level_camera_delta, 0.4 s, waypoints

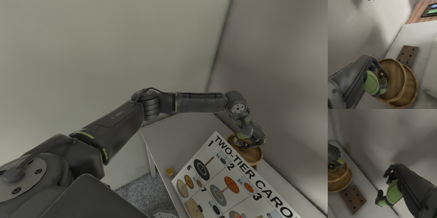R 496 338 100, -15 98 14, 63 -1 78, 26, tips 16 19 106, 17 75 108, 6 44 74, -10 40 66, -22 39 59. L 329 475 267, -2 99 -10, -99 0 15, 12, tips 17 -28 107, 17 -65 108, 7 -45 63, -10 -43 56, -22 -42 51. Base. Camera 641, 0 70 71, 100 0 0

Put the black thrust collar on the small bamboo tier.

R500500500500500500499t500499500i500500500m500500500r500500500l500500500 L500505500500500500488t500493497i501508497m500500500r500500500l500500500
